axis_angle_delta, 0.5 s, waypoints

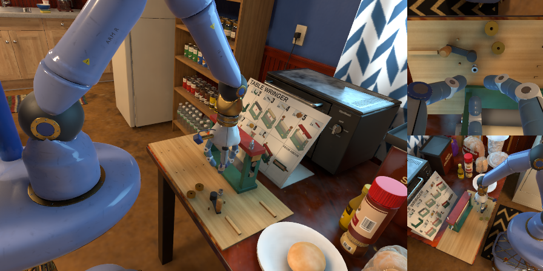R 464 -24 140, 0 0 -100, 45 89 0, 27, tips 0 -21 146, 18 11 147, -19 11 147. Base. Camera 101 -522 606, 44 74 -51, 88 -46 9

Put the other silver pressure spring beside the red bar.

position: 2.0 0.1 -9.4; rotation: 0.00 -0.01 1.00 11.5; gripper: 2.7; thumb: 0.0 0.1 0.0; index: -0.2 -0.1 0.0; middle: 0.2 -0.1 0.0
base: 0.0 0.0 0.0
